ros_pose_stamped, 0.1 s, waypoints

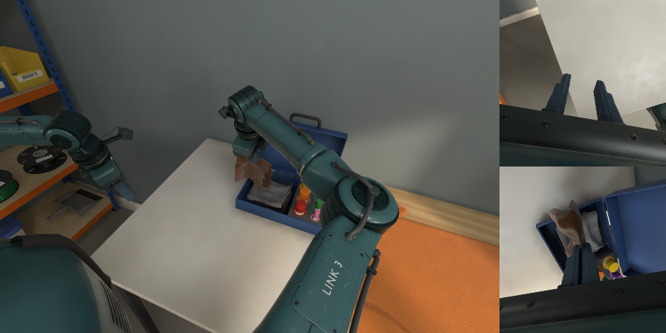R 601 -74 184, 37 -2 -93, 92 -13 37, 2. L 387 200 137, 23 -13 -97, -51 -86 -1, 35. Base. Camera 78 -235 605, 73 24 -64, 35 -93 5
right_pose: {position: {x: 0.6006, y: -0.0738, z: 0.1838}, orientation: {x: 0.739, y: 0.647, z: 0.134, w: 0.131}}
right_gripper: {position: 0.0023}
left_pose: {position: {x: 0.3874, y: 0.2004, z: 0.1373}, orientation: {x: 0.955, y: -0.265, z: 0.128, w: 0.032}}
left_gripper: {position: 0.0349}
base: {forward: 0.0000, left: 0.0000, turn_left: 0.000}

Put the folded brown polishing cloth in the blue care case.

right_pose: {position: {x: 0.6328, y: -0.0963, z: 0.1817}, orientation: {x: 0.697, y: 0.676, z: 0.166, w: 0.172}}
right_gripper: {position: 0.0010}
left_pose: {position: {x: 0.3879, y: 0.1999, z: 0.1372}, orientation: {x: 0.955, y: -0.265, z: 0.128, w: 0.032}}
base: {forward: -0.0001, left: 0.0002, turn_left: 0.000}
